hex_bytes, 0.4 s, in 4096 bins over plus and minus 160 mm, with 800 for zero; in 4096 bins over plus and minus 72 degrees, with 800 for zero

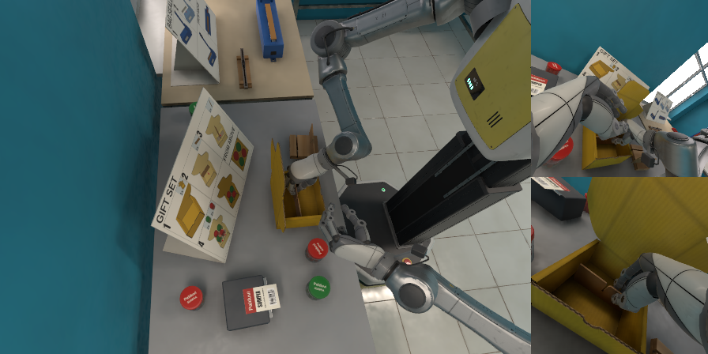R 139 882 415, -9 100 -1, -98 -9 -19, 0, tips 17 43 134, 26 58 135, 7 57 135, -11 46 60. L 212 694 272, -12 26 96, 99 0 12, 16, tips 16 -34 134, 26 -66 135, 6 -67 135, -11 -44 71. Base. Camera 1734, 4 89 46, 100 -5 0

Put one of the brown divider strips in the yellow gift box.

800800800800800800F997F276482F80F85B81F80685B821800800800800800800800800800D7A800800800800800800800800800800800800800800800
